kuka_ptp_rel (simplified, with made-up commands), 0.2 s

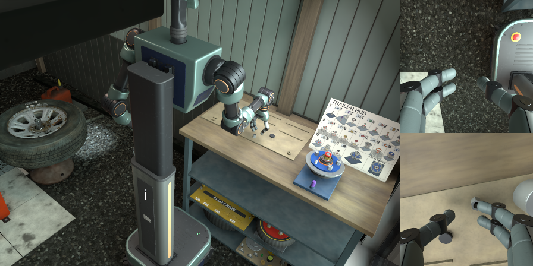R joints 18 -4 78 -4 -96 -83, 517 -210 912, 0 0 -100, 11 99 0, 31, tips 0 -25 145, 12 23 146, -12 23 147. L joints -32 8 72 0 -41 89, 105 331 658, -2 12 -99, -8 -99 -12, 30, tips 0 24 145, 12 -23 147, -12 -23 147. Torso joints 886. Base. Camera -887 -794 2028, 64 45 -62, 61 -79 6

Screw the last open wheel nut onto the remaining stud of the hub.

R: PTP_REL {A1 0.81, A2 -1.95, A3 -2.29, A4 -1.81, A5 1.39, A6 -4.80}
R: GRIP(31.2)
L: PTP_REL {A1 -0.07, A2 -0.02, A3 0.06, A4 -0.06, A5 0.03, A6 0.05}
L: GRIP(29.7)
